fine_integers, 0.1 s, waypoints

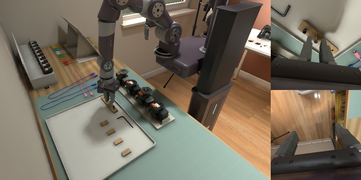R 347 45 220, 0 0 -100, 0 100 0, 94. L 101 520 56, 0 -1 -100, 85 52 0, 22. Base. Camera -533 795 657, 65 -45 -62, -57 -82 0
34734,4461,22048,5,-31400,33,9400,10085,51990,5618,15356,27371,-105,2204,0,0,0

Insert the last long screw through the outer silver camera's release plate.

34752,4425,22042,3,-31405,16,9400,10122,51983,5182,15354,27377,-74,2203,31,2,6
